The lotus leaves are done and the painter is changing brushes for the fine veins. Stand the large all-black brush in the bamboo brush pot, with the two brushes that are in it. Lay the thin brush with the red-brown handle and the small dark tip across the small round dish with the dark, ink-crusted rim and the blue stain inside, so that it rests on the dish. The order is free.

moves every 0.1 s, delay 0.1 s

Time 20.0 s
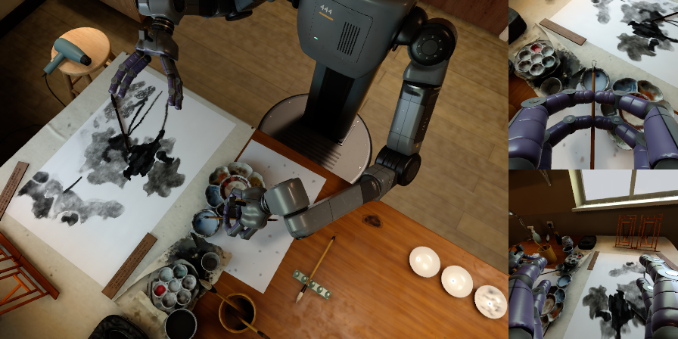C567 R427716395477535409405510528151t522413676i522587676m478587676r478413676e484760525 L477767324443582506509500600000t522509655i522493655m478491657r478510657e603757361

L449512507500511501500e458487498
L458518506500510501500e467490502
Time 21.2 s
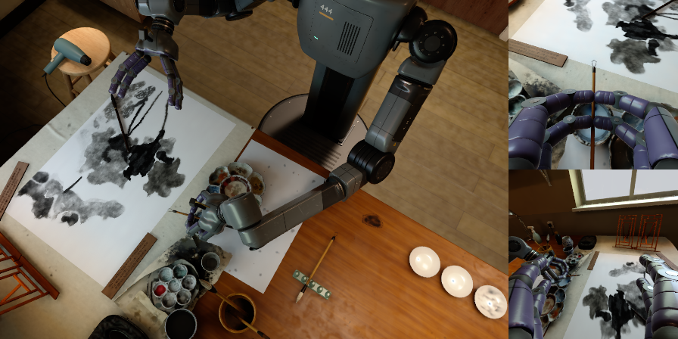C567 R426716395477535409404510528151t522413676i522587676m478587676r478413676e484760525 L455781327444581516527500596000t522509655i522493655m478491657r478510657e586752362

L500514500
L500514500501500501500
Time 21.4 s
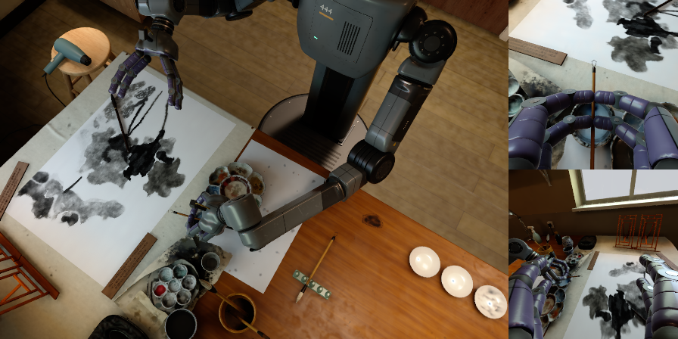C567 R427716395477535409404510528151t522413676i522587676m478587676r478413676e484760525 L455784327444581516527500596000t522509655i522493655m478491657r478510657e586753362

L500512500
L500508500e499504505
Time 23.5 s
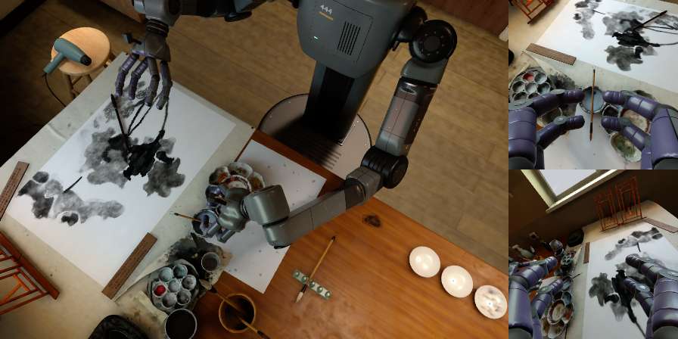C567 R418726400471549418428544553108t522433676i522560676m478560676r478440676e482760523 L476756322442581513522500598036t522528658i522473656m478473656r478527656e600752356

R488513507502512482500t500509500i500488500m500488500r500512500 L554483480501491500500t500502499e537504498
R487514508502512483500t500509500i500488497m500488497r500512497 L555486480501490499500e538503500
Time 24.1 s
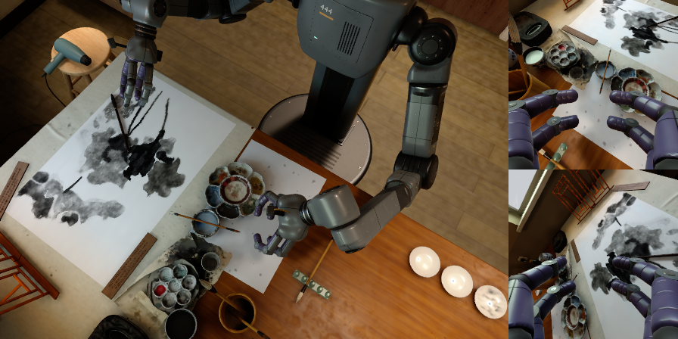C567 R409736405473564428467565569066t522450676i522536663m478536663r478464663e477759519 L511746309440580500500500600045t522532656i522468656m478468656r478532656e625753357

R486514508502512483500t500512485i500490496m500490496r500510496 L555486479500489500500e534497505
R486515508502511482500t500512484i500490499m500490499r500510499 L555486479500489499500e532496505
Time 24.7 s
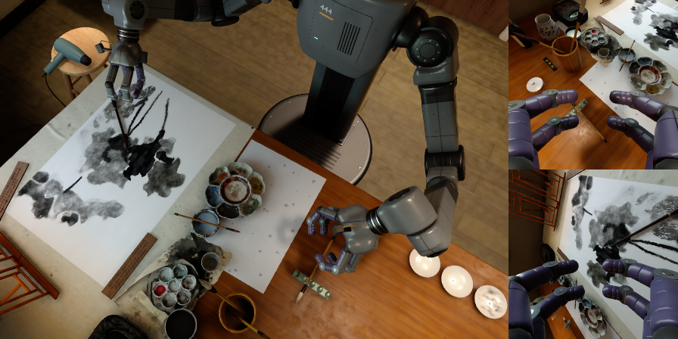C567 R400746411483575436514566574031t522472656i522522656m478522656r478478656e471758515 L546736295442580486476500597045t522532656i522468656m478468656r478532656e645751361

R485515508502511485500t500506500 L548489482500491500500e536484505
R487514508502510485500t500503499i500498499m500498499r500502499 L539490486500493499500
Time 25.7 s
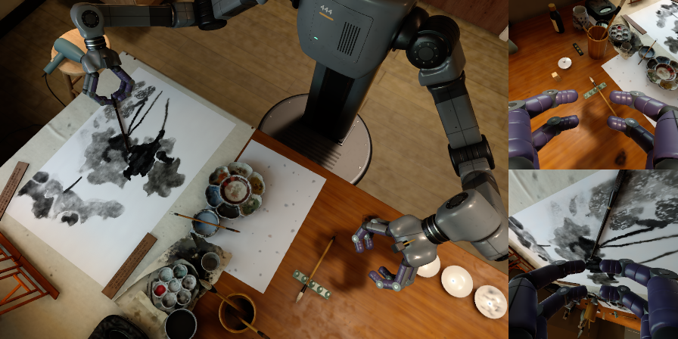C567 R382766422513581443581524553019t522481656i522519656m478519656r478481656e459751507 L569731286445580478462499593045t522532656i522468656m478468656r478532656e657746363

R490533501502511485500 L501500500
R497535495501508489500
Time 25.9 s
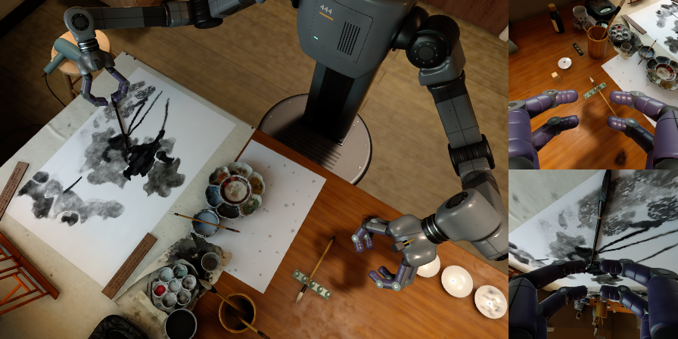C567 R379773423519579442589511545019t522481656i522519656m478519656r478481656e458751505 L569731286445580478462499593045t522532656i522468656m478468656r478532656e657746363

R501533492501506493500
R503528492501504496500e506508492
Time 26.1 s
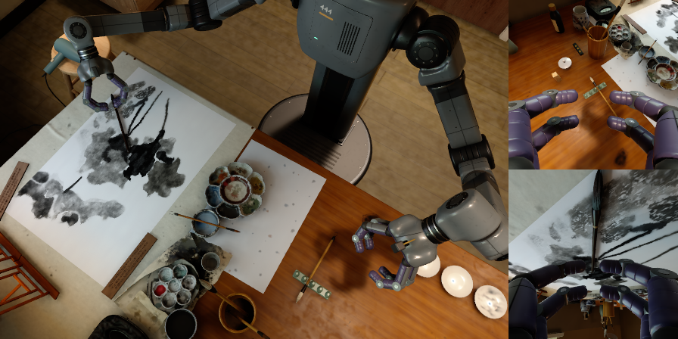C567 R379781422523578442592503540019t522481656i522519656m478519656r478481656e458752503 L569731286445580478462499593045t522532656i522468656m478468656r478532656e657746363

R503520493500502498500
R502510496500501499500
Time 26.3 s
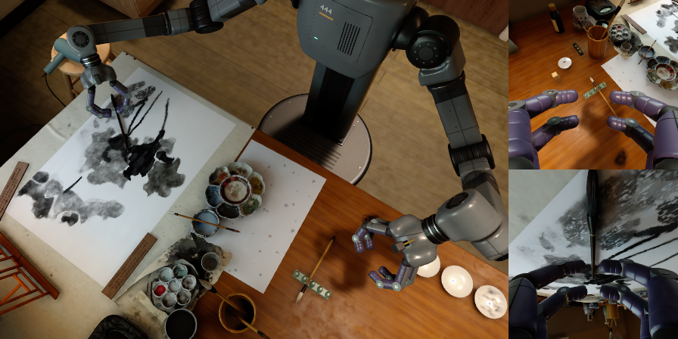C567 R379786420524578442593500538019t522481656i522519656m478519656r478481656e459754502 L569731286445580478462499593045t522532656i522468656m478468656r478532656e657746363

R500503499
R500500500
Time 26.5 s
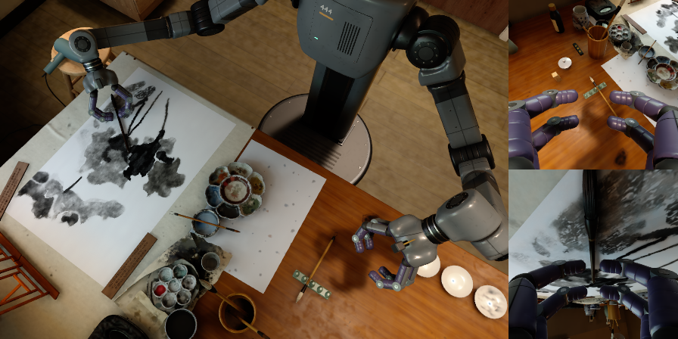C567 R380788419524578441593500537019t522481656i522519656m478519656r478481656e459754501 L569731286445580478462499593045t522532656i522468656m478468656r478532656e657746363

hold
hold
R500502500
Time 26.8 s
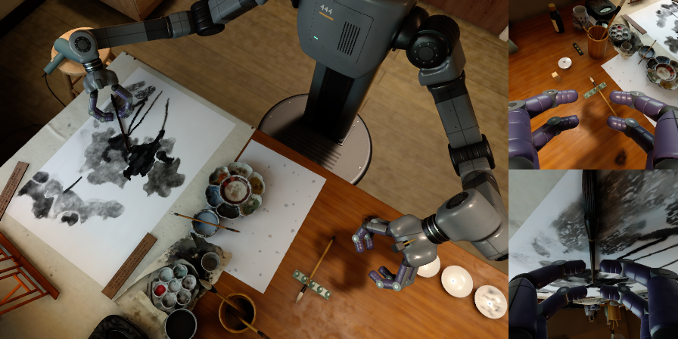C567 R380788419523578442593500537019t522481656i522519656m478519656r478481656e459754502 L569731286445580478462499593045t522532656i522468656m478468656r478532656e657746363

R500503499500501500500
R501504499
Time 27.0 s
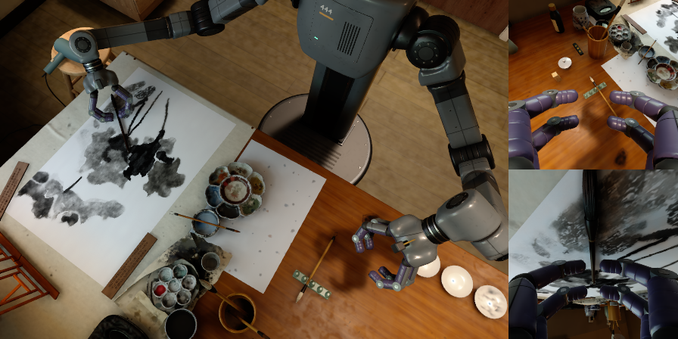C567 R380789419523578441593500537019t522481656i522519656m478519656r478481656e460754501 L569731286445580478462499593045t522532656i522468656m478468656r478532656e657746363

R501504499
R500505499
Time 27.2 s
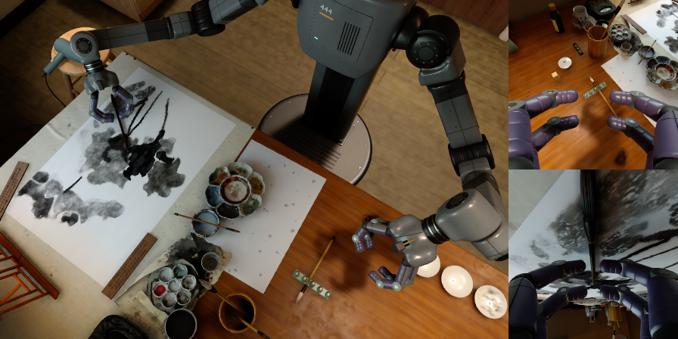C567 R380790419523578441593500537019t522481656i522519656m478519656r478481656e460754502 L569731286445580478462499593045t522532656i522468656m478468656r478532656e657746363

R500505500
R500505500
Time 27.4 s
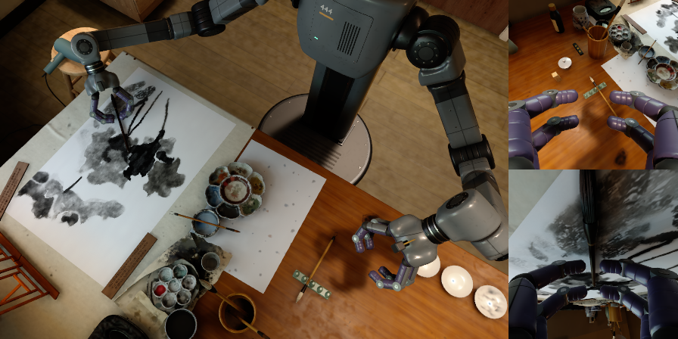C567 R380791419523578441593500537019t522481656i522519656m478519656r478481656e460754501 L569731286445580478462499593045t522532656i522468656m478468656r478532656e657746363

R500505500
R500504500
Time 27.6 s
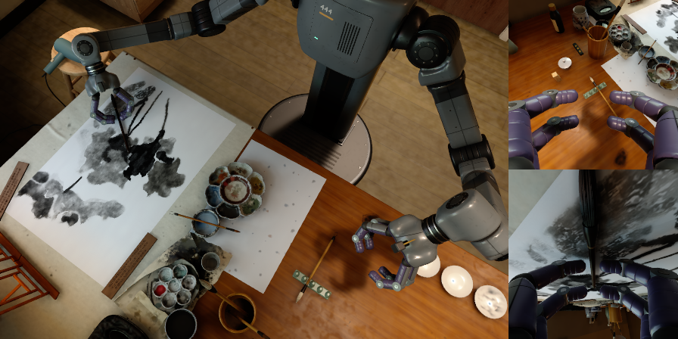C567 R380792419523578441593500537019t522481656i522519656m478519656r478481656e460755501 L569731286445580478462499593045t522532656i522468656m478468656r478532656e657746363

R500504500
R500505500
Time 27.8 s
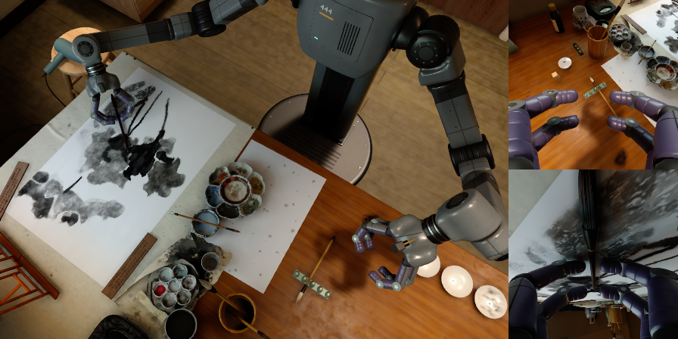C567 R380792419523578441593500537019t522481656i522519656m478519656r478481656e460755501 L569731286445580478462499593045t522532656i522468656m478468656r478532656e657746363

R500506501
R500500500
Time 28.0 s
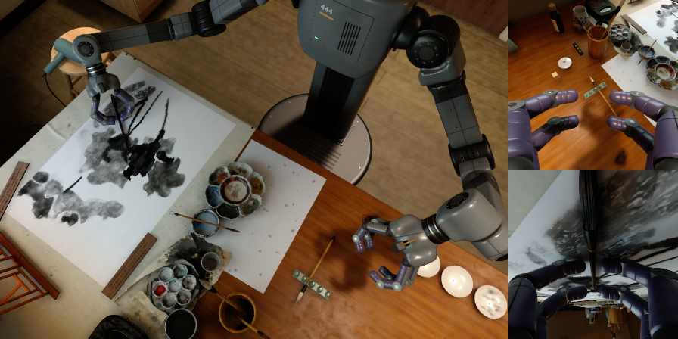C567 R380792419523578441593501537019t522481655i522519655m478519656r478481656e460755501 L569731286445580478462499593045t522532656i522468656m478468656r478532656e657746363

Rt500499501i500501501
hold
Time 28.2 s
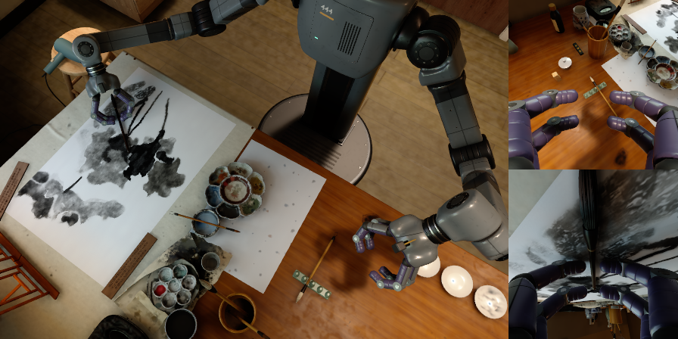C567 R380792419523578441593500537019t522481656i522519656m478519656r478481656e460754501 L569731286445580478462499593045t522532656i522468656m478468656r478532656e657746363

hold
hold
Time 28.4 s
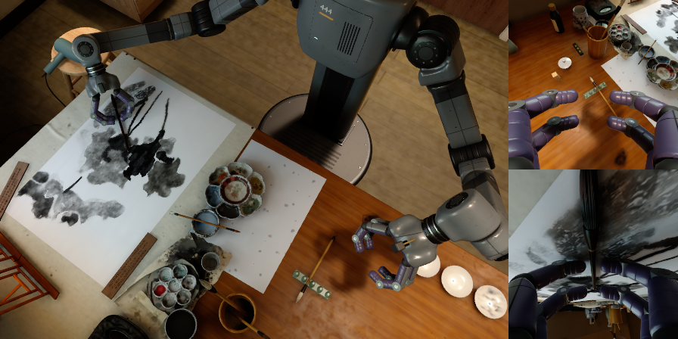C567 R380792419523578441593500536020t522481656i522520656m478519656r478481656e460754501 L569731286445580478462499593045t522532656i522468656m478468656r478532656e657746363

hold
R500500501t500505500i500495500m500495500r500505500
R500501501
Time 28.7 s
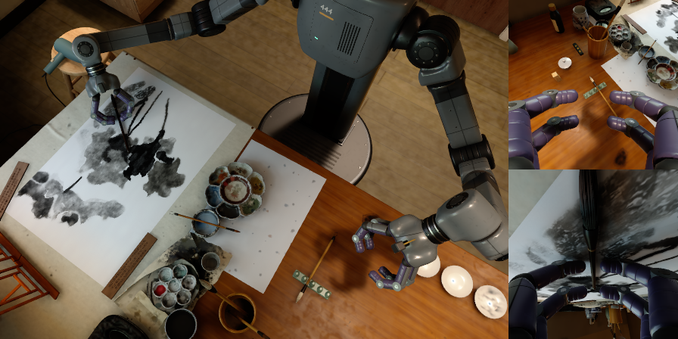C567 R380792419523578441593500536018t522482656i522519656m478518656r478482656e460754502 L569731286445580478462499593045t522532656i522468656m478468656r478532656e657746363

Rt500505500i500495500m500495500r500505500
Rt500503500i500495500m500495500r500505500
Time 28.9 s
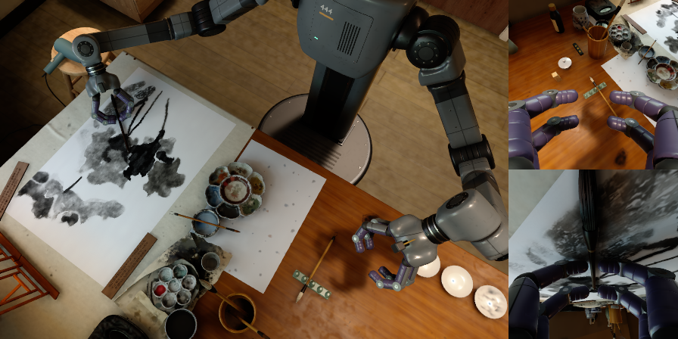C567 R380792419523578441593500537011t522485656i522515656m478514656r478486656e460754502 L569731286445580478462499593045t522532656i522468656m478468656r478532656e657746363

Rt500503500i500495500m500495500r500505500
Rt500503500i500495500m500495500r500505500
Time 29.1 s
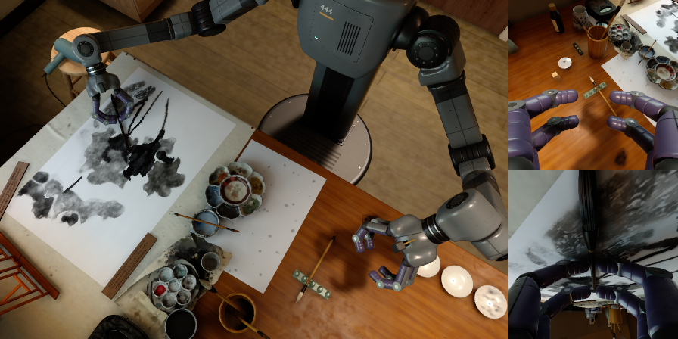C567 R380792419523578441593500537006t522487656i522513656m478511656r478489656e460754502 L569731286445580478462499593045t522532656i522468656m478468656r478532656e657746363

Rt500504500i500495500m500495500r500505500
Rt500498500i500501500m500495500r500505500
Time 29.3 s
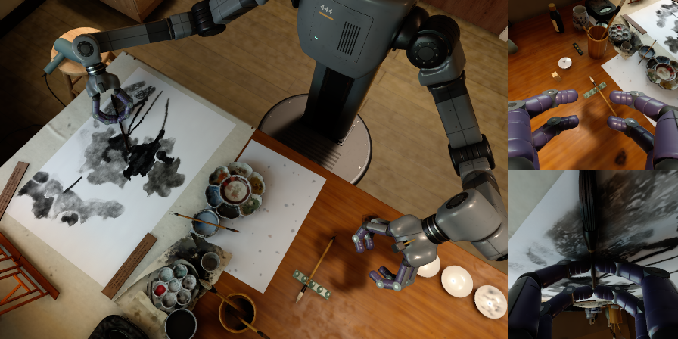C567 R380792419523578441593500536004t522488656i522511656m478509656r478491656e460754502 L569731286445580478462499593045t522532656i522468656m478468656r478532656e657746363

Rt500498500i500501500m500495500r500505500
Rm500494500r500506500
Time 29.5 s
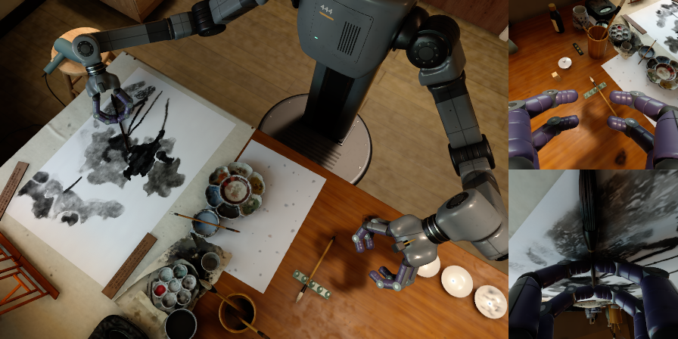C567 R380792419523578441593500537005t522487656i522512656m478508657r478492657e460754502 L569731286445580478462499593045t522532656i522468656m478468656r478532656e657746363

Rt500501500i500499500m500498499r500502499
Rt500503499i500496498m500495496r500505496
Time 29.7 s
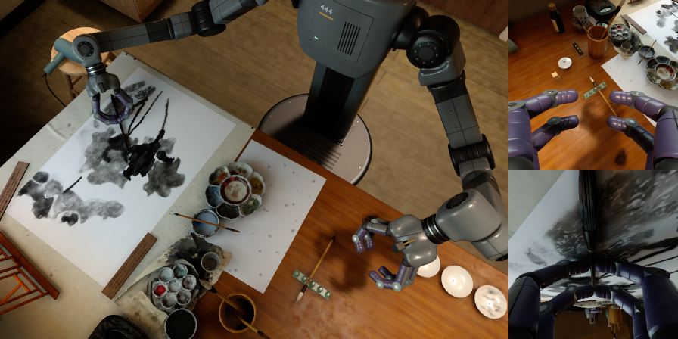C567 R380792419523578441593500537006t522487656i522512656m478508658r478492658e460754502 L569731286445580478462499593045t522532656i522468656m478468656r478532656e657746363

Rt500504499i500494498m500493495r500507495
hold
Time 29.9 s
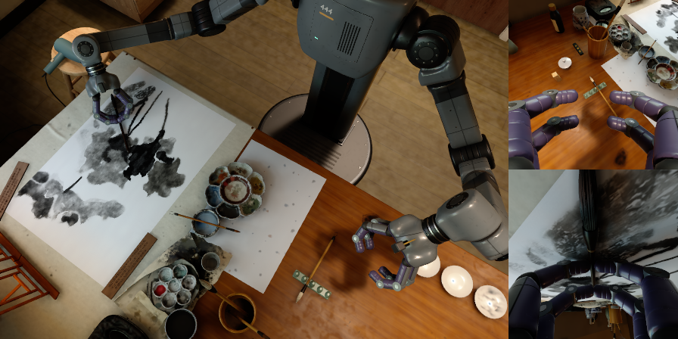C567 R380792419523578441593500537003t522488655i522511656m478507657r478493657e460754502 L569731286445580478462499593045t522532656i522468656m478468656r478532656e657746363

Rt500503499i500495498
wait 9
R500499500
R500496500
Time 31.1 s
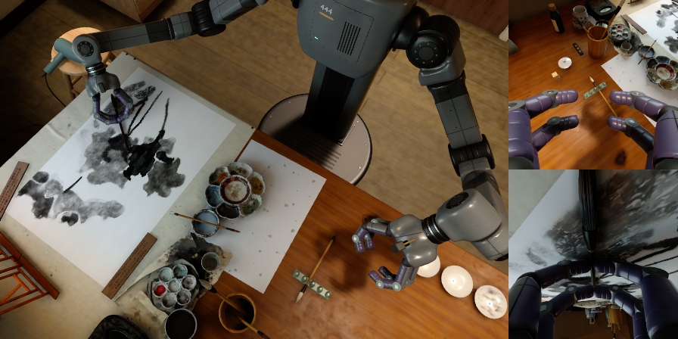C567 R380792419523578441593500537003t522488656i522510656m478507657r478493657e460754502 L569731286445580478462499593045t522532656i522468656m478468656r478532656e657746363

R500490500i500496498m500494497r500506497
R500484500t500502499i500497498m500495497r500505497
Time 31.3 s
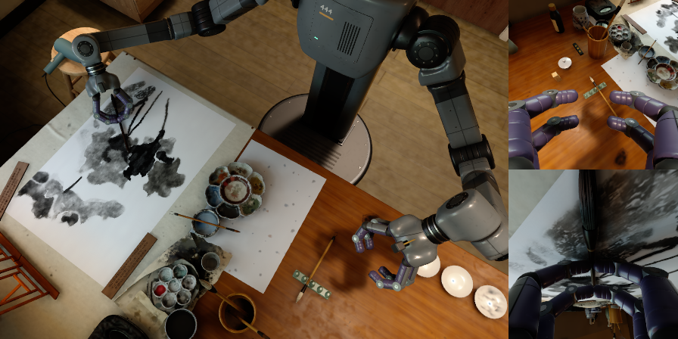C567 R380791419523578441593500537002t522489656i522510656m478507657r478493657e460754502 L569731286445580478462499593045t522532656i522468656m478468656r478532656e657746363

R500480500
R500477499
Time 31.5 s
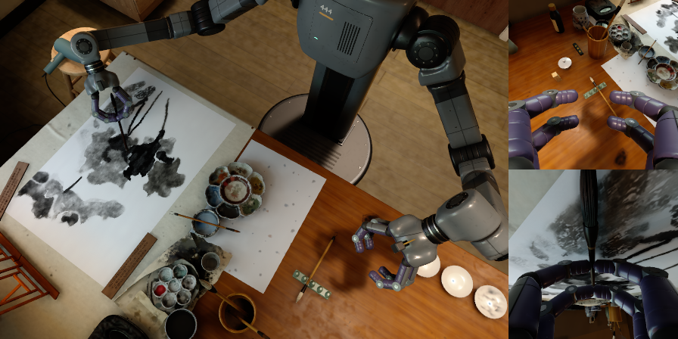C567 R380788419523578441593500536002t522489656i522510656m478507657r478493657e459753502 L569731286445580478462499593045t522532656i522468656m478468656r478532656e657746363

R500478500
R500483500
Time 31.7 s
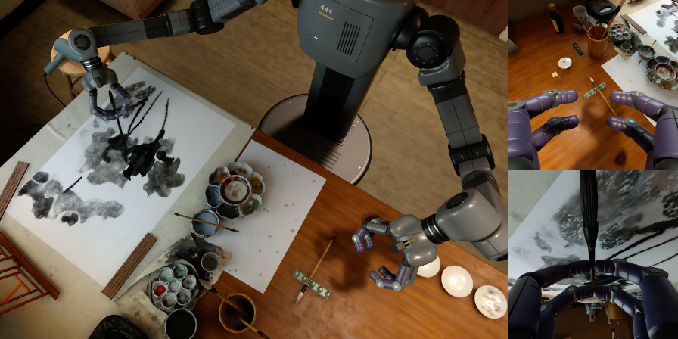C567 R380782419523578441593500536002t522489656i522510656m478507657r478493657e458752503 L569731286445580478462499593045t522532656i522468656m478468656r478532656e657746363

R500489500e498499497
hold
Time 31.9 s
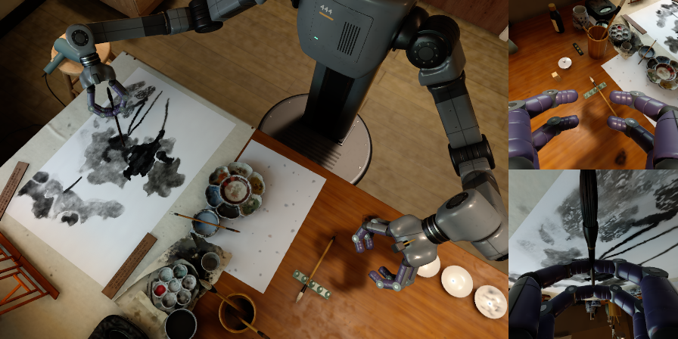C567 R380779419523578441593500536002t522489656i522510656m478507657r478493657e458752503 L569731286445580478462499593045t522532656i522468656m478468656r478532656e657746363

hold
hold
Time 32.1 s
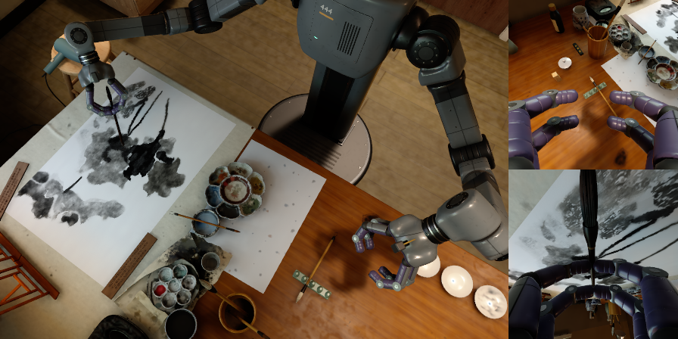C567 R380779419523578441593500536002t522489656i522510656m478507657r478493657e458752502 L569731286445580478462499593045t522532656i522468656m478468656r478532656e657746363

R500500500
R503497497500498501500
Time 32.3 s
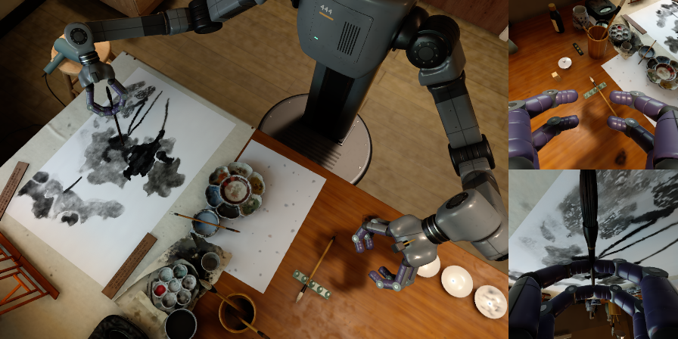C567 R380779419523578441593500537002t522489656i522510656m478507657r478493657e458752502 L569731286445580478462499593045t522532656i522468656m478468656r478532656e657746363

R509492491500495504500
R517483482500491508500
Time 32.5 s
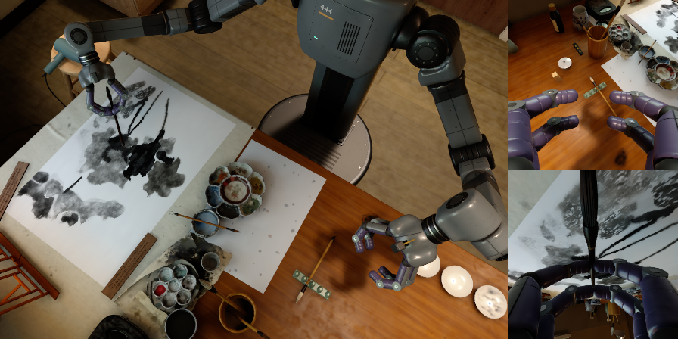C567 R381778418523578442592501539002t522489656i522510656m478507657r478493657e458752502 L569731286445580478462499593045t522532656i522468656m478468656r478532656e657746363

R527474472499487512500
R533467465499484514500e500501495
